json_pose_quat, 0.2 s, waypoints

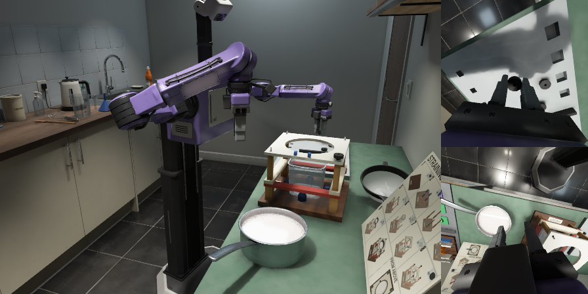R 409 -343 302, 0 0 -100, -58 82 0, 42. L 388 547 81, 0 0 -100, 93 -36 0, 29. Base. Camera 865 -1136 578, -52 79 -32, 84 54 -2
{"right": {"position": [0.409, -0.343, 0.302], "rotation": [0.001, -0.303, 0.953, 0.000], "gripper": 0.042}, "left": {"position": [0.388, 0.547, 0.081], "rotation": [0.001, 0.824, 0.567, 0.001], "gripper": 0.029}, "base": [0.000, 0.000, 0.000]}

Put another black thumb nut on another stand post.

{"right": {"position": [0.410, -0.343, 0.302]}, "left": {"position": [0.396, 0.486, 0.106], "rotation": [0.001, 0.874, 0.485, 0.001], "gripper": 0.000}}
